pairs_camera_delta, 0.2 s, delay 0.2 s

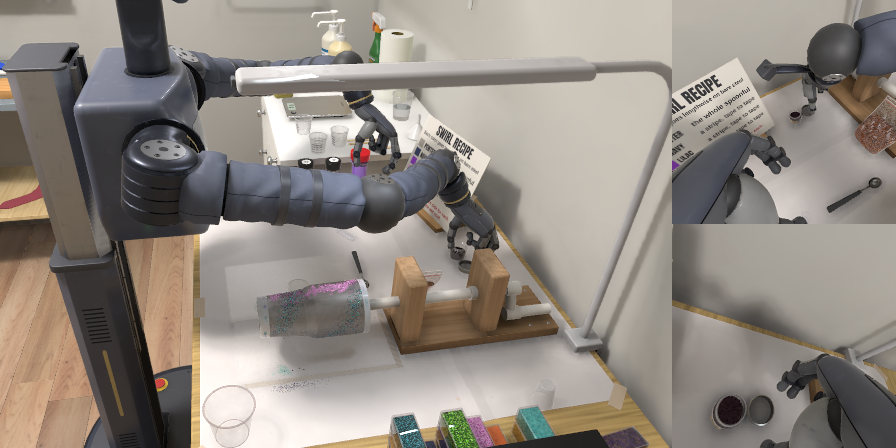R 298 54 1276, -13 79 59, 96 24 -11, 54, tips 15 12 124, 24 81 126, 6 81 125, -10 41 66, -21 39 59. L 83 -136 1286, -23 96 17, -95 -19 -23, 56, tips 15 -11 124, 24 -82 125, 6 -82 125, -10 -40 66, -21 -39 60. Base. Camera 811, 3 -83 -56

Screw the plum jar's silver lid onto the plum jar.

R: position x=+10 y=+13 z=+13 rotation rx=-2.5 ry=-0.1 rz=-6.8 thumb thumb_x=+0 thumb_y=-1 thumb_z=+0 index index_x=+0 index_y=+0 index_z=+0 middle middle_x=+0 middle_y=+0 middle_z=+0 ring ring_x=+0 ring_y=+0 ring_z=+0 little little_x=+0 little_y=+0 little_z=+0 | L: position x=+0 y=+0 z=+0 grip=+1 thumb thumb_x=+0 thumb_y=+0 thumb_z=+0 index index_x=+0 index_y=+0 index_z=+0 middle middle_x=+0 middle_y=-1 middle_z=+0 ring ring_x=+0 ring_y=+0 ring_z=-1 little little_x=+0 little_y=+0 little_z=+0 | base forward=+0 left=+0 turn_left=+0.0
